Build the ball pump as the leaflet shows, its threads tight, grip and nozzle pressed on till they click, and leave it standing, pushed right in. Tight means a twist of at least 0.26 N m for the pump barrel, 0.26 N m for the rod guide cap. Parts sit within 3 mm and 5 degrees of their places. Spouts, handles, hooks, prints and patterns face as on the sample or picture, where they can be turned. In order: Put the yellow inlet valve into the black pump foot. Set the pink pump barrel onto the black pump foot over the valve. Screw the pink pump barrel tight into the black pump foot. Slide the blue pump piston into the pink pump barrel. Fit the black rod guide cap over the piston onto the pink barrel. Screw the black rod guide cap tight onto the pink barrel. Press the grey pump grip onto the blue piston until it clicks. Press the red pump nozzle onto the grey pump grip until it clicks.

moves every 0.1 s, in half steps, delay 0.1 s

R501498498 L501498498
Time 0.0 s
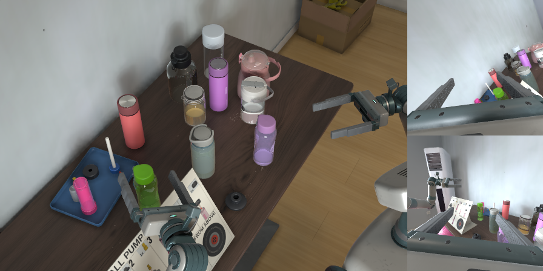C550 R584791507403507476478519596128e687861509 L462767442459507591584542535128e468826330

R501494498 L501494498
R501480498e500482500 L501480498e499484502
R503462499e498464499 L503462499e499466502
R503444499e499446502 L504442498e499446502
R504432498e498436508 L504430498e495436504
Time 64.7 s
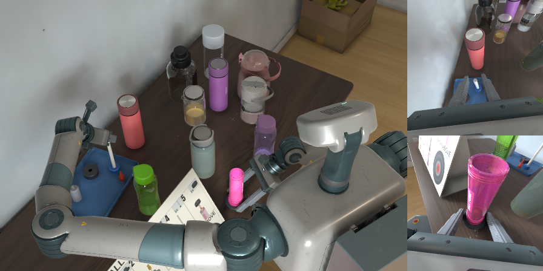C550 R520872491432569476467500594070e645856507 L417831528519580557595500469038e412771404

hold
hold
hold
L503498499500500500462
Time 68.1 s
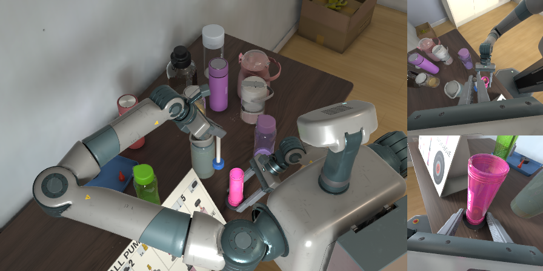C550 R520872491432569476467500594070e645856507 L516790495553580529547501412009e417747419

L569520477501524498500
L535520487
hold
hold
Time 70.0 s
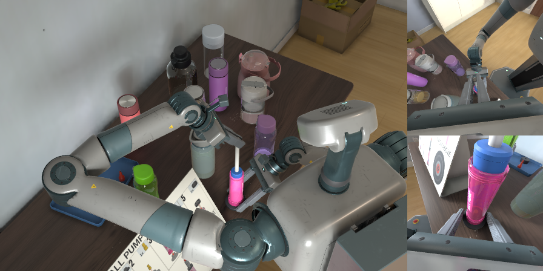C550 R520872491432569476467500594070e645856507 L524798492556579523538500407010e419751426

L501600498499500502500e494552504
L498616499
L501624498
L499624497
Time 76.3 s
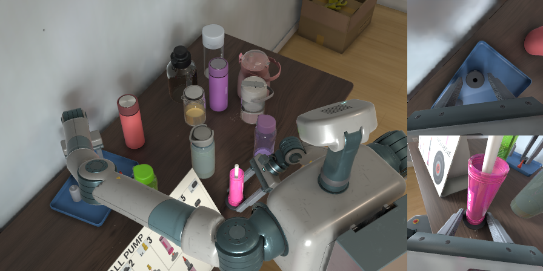C550 R520872491432569476467500594070e645856507 L396872523500600500593500537076e429781447

hold
L503498499500500500460
L503498499500500500460
L503498499500500500460
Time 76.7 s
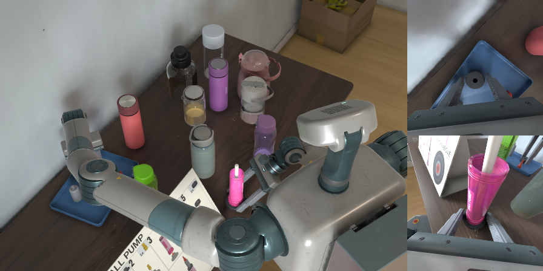C550 R520872491432569476467500594070e645856507 L396872523500600500593500537053e429782447

L503496499500500500490
L503496499500500500490
L503496499500500500490
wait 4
L503476499
L507452498500498500500
L524422492500492500500
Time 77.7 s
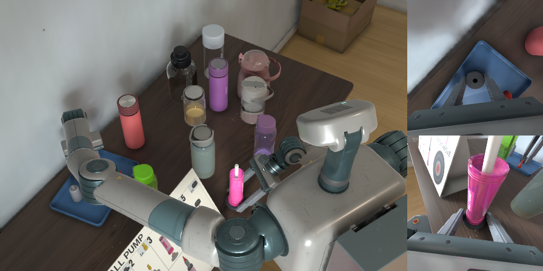C550 R520872491432569476467500594070e645856507 L396871523500600500593500537053e429780447

L548402486498486499500e473430464
L572390480498482499500
L588386475498478499500
L597386474499476497500
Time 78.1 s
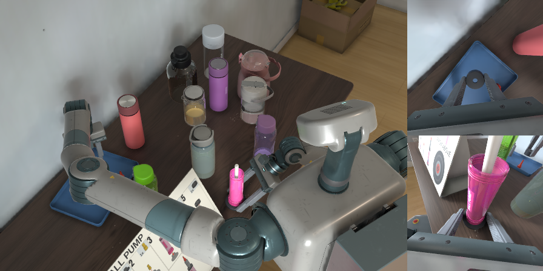C550 R520872491432569476467500594070e645856507 L403856521499600500590501544053e423768439

L600386473499476497500
L600386473501476498500
L602386474501476498500
L602386474499474497500
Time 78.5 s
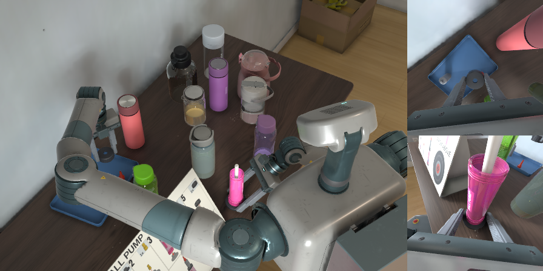C550 R520872491432569476467500594070e645856507 L418838517499600500583501555053e420757432

L604388473499474497500
L609394472498474499500
L616402471498476499500e510438495
L625414468498476499500e513442500
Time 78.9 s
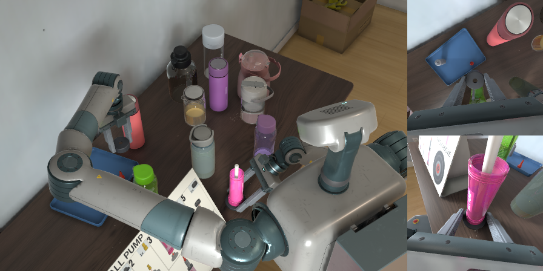C550 R520872491432569476467500594070e645856507 L435821513499600500575500567053e421747429

L630428465499476497500e515446506
L637444464499476497500
L642460463499476497500
L646476463499478497500
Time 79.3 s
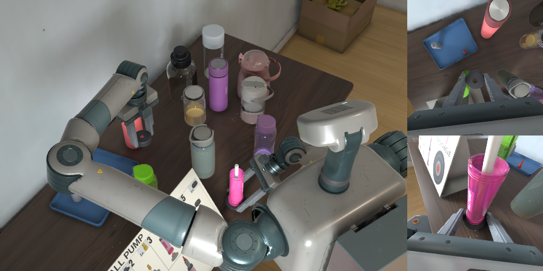C550 R520872491432569476467500594070e645856507 L455810508500600500565500576053e423739429

L648488464499480497500
L649500462498480499500
L649506462500480500500
L649512462500480500500e543472561
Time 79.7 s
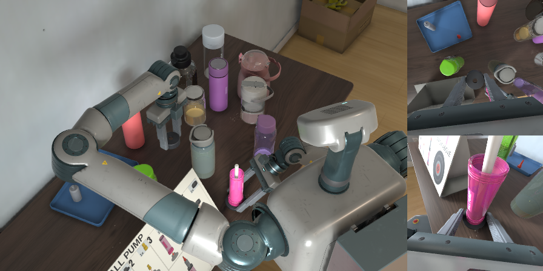C550 R520872491432569476467500594070e645856507 L478808502499600500556501583053e427734436

L647514461501480498500e550472566
L647518461499480497500e556474572
L644524462499478497500e562478579
L637528464499476497500
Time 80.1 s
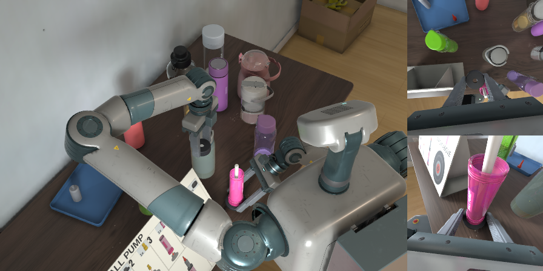C550 R520872491432569476467500594070e645856507 L501811496499600500546500589053e436729447

L623532467499474497500
L593536473501478498500
L560538482501484498500
L529530490500490500500
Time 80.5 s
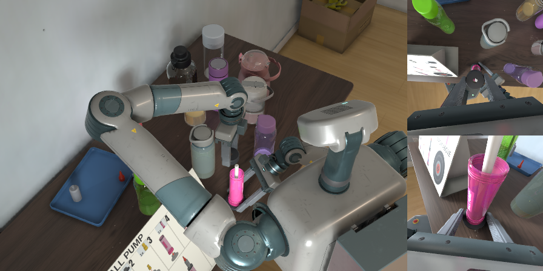C550 R520872491432569476467500594070e645856507 L520816491499600500534500594053e446728458

hold
hold
hold
hold
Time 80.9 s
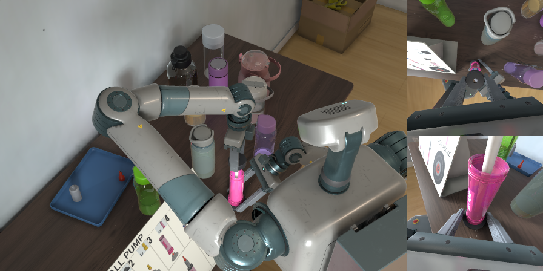C550 R520872491432569476467500594070e645856507 L522819491500600500531501595053e447729460

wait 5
L499500497
hold
hold
L501508498
L500518500
L500526500
L500530500
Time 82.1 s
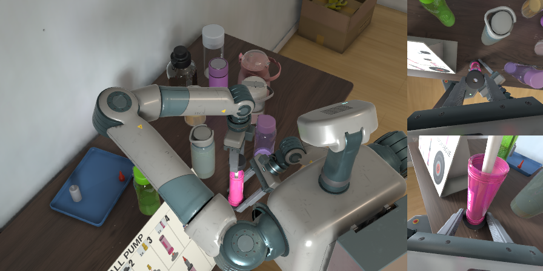C550 R520872491432569476467500594070e645856507 L522821491500600499531501595053e447730461

L501530498
L501532498
L501538498
L501544498
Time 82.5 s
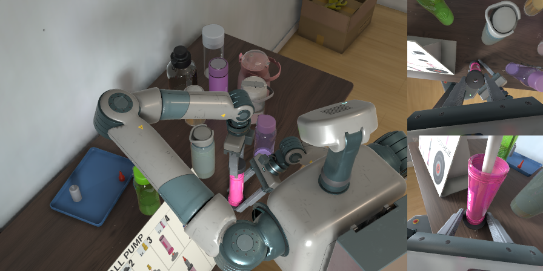C550 R520872491432569476467500594070e645856507 L522826491500600499531501595053e447734462

L501548498
L501546498
L501532498
hold
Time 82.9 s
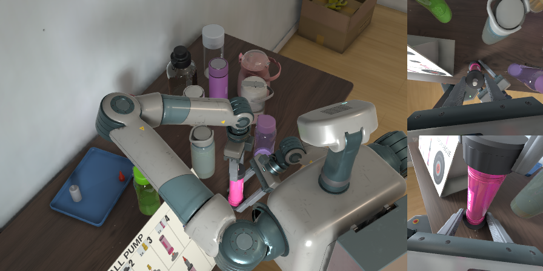C550 R520872491432569476467500594070e645856507 L522834491500600499531501595053e447739464

hold
hold
L499504497500516500500
L499504497500536500500e496502499
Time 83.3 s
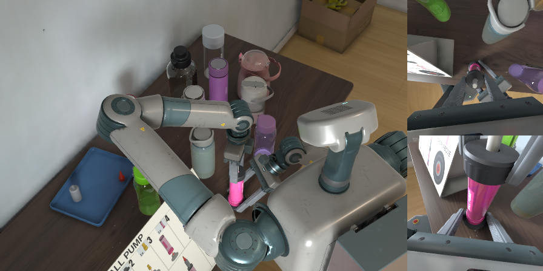C550 R520872491432569476466500594070e645856507 L522835491500600500532500595053e447740464

L499506497500574500500
L499506497500610500500
L499506497500636500500e494514500
L499504497500648500500
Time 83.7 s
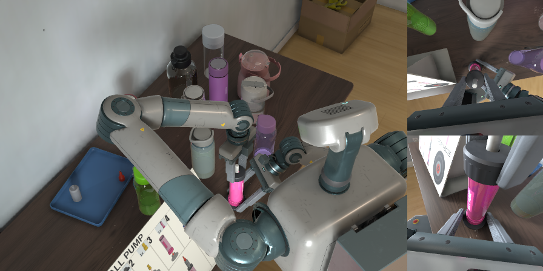C550 R520872491432569476466500594070e645856507 L522835491500600500574500568053e446741464

L499504497500652500500
L499504497500652500500
L499504497500654500500e494518500
L499504497500654500500
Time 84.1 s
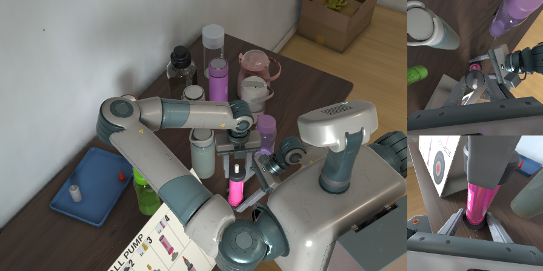C550 R520872491432569476466500594070e645856507 L522835491500600500600500492053e446743464

L499504497500654500500
L497504497500652500500e494514498
L497504497500652500500
L497504497500654500500
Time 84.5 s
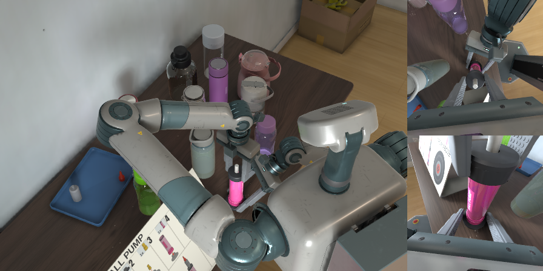C550 R520872491432569476467500594070e645856507 L522835491500600500561500421053e445744464

L497504497500654500500
L497504497499654502500e496512500
L497504497499652502500
L496504499499652502500
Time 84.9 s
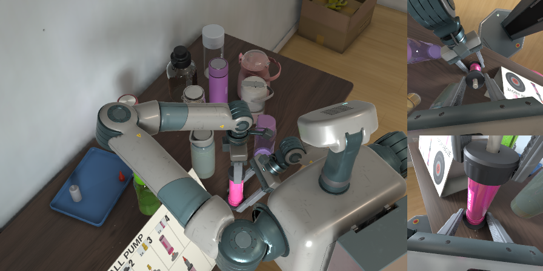C550 R520872491432569476467500594070e645856507 L522835491500600500481500402053e444746464

L496504499499654502500e496510500
L496504499500654500500
L496504499500654500500
L498504499499652502500e499514504
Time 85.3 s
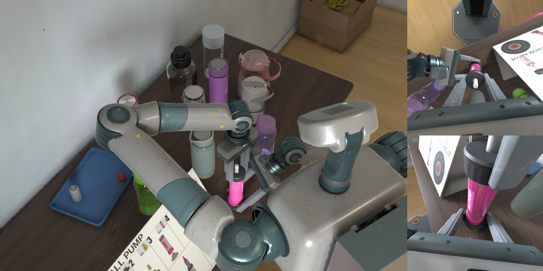C550 R520872491432569476466500594070e645856507 L522835491501600500415500448053e444748464

L498504499499652502500
L498502499500654500500e501510503
L498502499500654500500
L498502499500646500500
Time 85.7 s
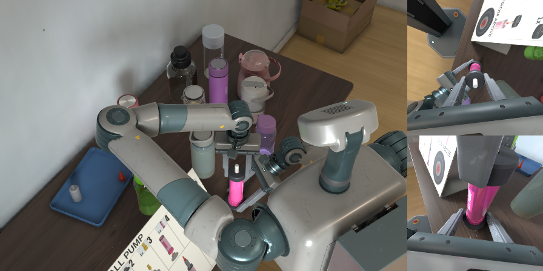C550 R520872491432569476466500594070e645856507 L522835491500600500404501528053e444750464

L498502499502606501500
L498502499500562500500
hold
hold
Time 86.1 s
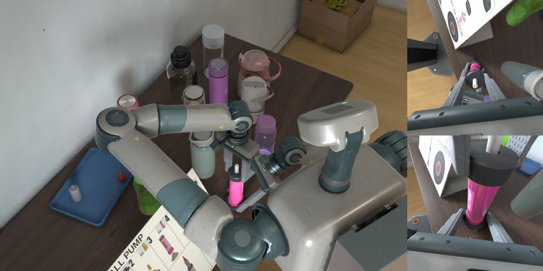C550 R520872491432569476466500594070e645856507 L522835491500600499427501568053e443751464

hold
hold
L501498498
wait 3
L498500499500484500512
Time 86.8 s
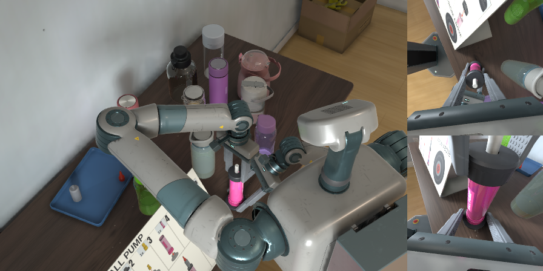C550 R520872491432569476466500594070e645856507 L522835491500600499428501569053e443751465

L498502499500464500500
L498502499500426500500
L501502498500390500500e504498501
L501500498499364502500
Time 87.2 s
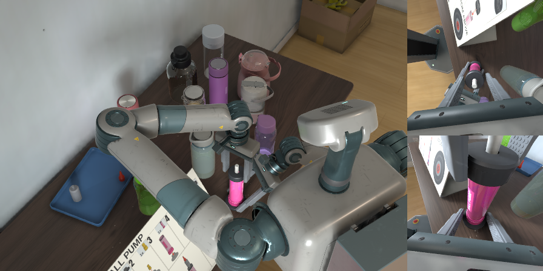C550 R520872491432569476466500594070e645856507 L522835491500600500410500543065e443751464

L501498498499354502500
L501498498500350500500e503490499
L501498498502350501500
L501498498502348501500
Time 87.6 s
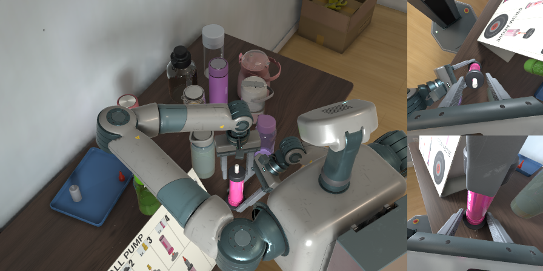C550 R520872491432569476466500594070e645856507 L522835491500600500407500464065e444749465

L501498498500348500500
L501498498500348500500e502496501
L499500497500348500500
L499500497500348500500e501488498
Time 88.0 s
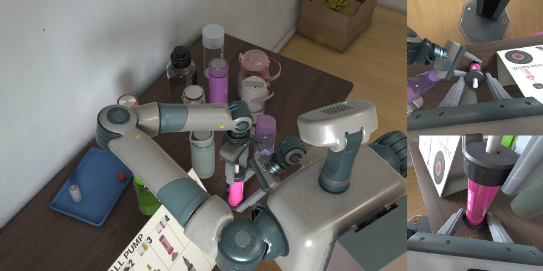C550 R520872491432569476466500594070e645856507 L522835491500600499455499411065e444749465

L501500498500348500500
L501498498500348500500
L501498498500350500500
L501498498500350500500e503490499
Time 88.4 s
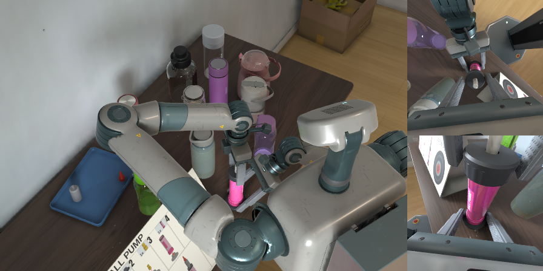C550 R520872491432569476466500594070e645856507 L522835491500600499546499411065e444747465

L501498498502348501500
L501498498501348503500
L501498498500348500500
L501500498500348500500e504494501
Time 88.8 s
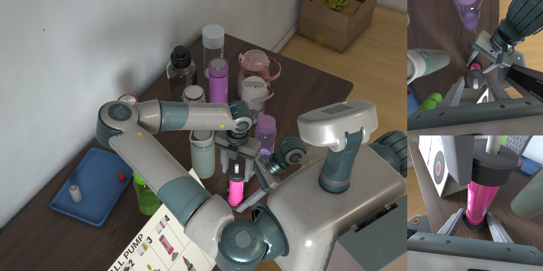C550 R520872491432569476466500594070e645856507 L522835491500600500597500474065e445745465

L501500498500348500500
L501498498500348500500e503484499
L499498497500356500500
L499500497500396500500
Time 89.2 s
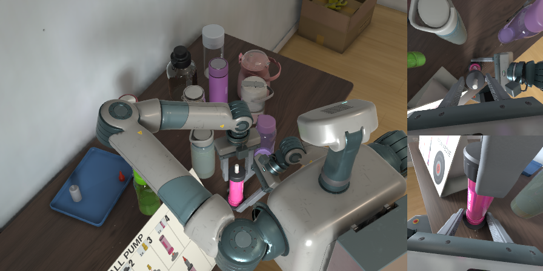C550 R520872491432569476466500594070e645856507 L522835491500600500584500554065e445744465

L501502498500448500460
L501502498500524500460
L501500498500584500460
L499500497500626500490e499512502
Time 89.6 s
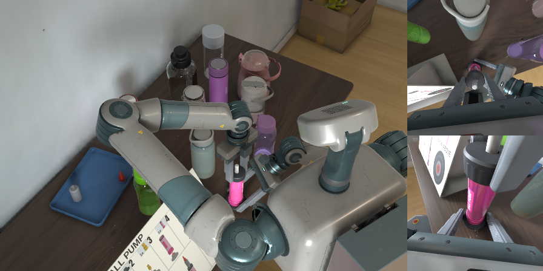C550 R520872491432569476466500594070e645856507 L522836491500600500580500560053e445744465

L499500497500644500490
L499500497500650500490
L500500496500652500500e496508499
L499500497500652500500
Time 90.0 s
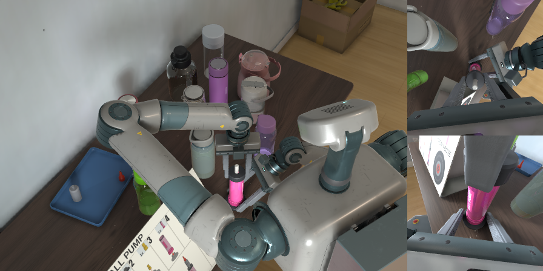C550 R520872491432569476466500594070e645856507 L522836491500600500599500484053e445746465

L499500497500652500500
L499500497500652500500e496508499
L497500497500652500500
L497500497500652500500
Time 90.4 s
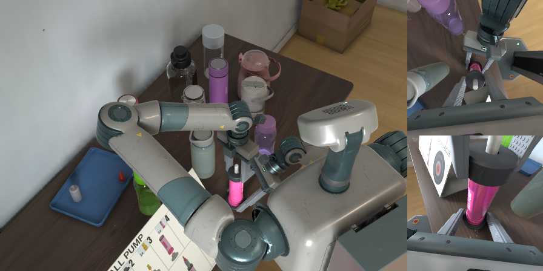C550 R520872491432569476467500594070e645856507 L522836491500600500554500416053e445747465

L497500497500652500500
L499500497500652500500e499510502
L499500497500652500500
L498500499500652500500
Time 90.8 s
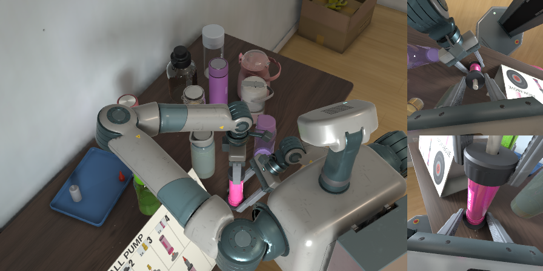C550 R520872491432569476466500594070e645856507 L522836491500600500474500404053e444748465

L498500499500652500500e500506500
L498498499500650500500
L498498499500650500500
L498498499500652500500
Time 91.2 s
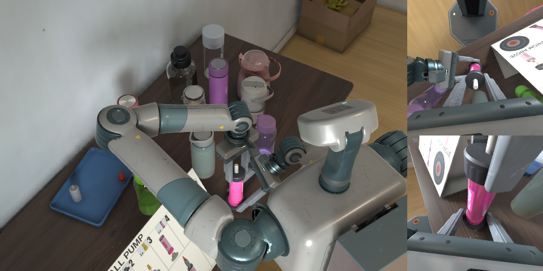C550 R520872491432569475467501594070e645856507 L522836491501600500411500454053e444750464

L498498499500652500500e498506499
L498498499500652500500
L499498497502644501500
L501498498501606503500
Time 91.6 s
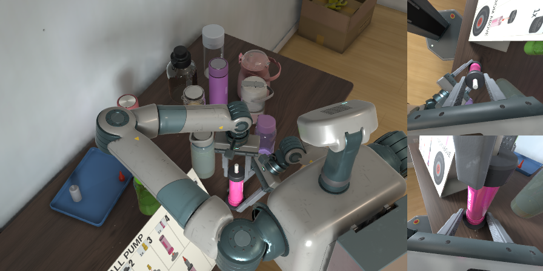C550 R520872491432569475467501594070e645856507 L522836491501600500406501535053e443751464

hold
L500498500499524502500
hold
hold
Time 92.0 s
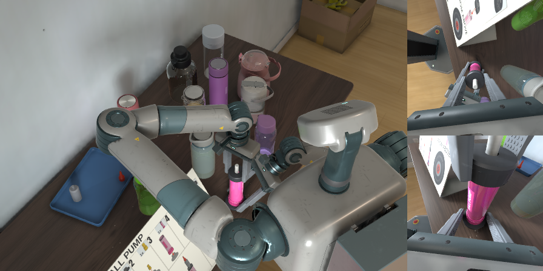C550 R520872491432569475466500594070e645856507 L522836491500600500419500558053e443752465

hold
hold
L499498497500484500512
L499498497500464500500e504494501
L499498497500424500500
